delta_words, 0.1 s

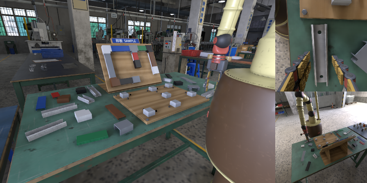R 453 274 778, 0 100 0, -61 0 79, 52. Base. Camera 307, 1 36 93, 100 -2 0

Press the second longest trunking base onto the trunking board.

R down 7 near 1 tipaway 0 B500500500
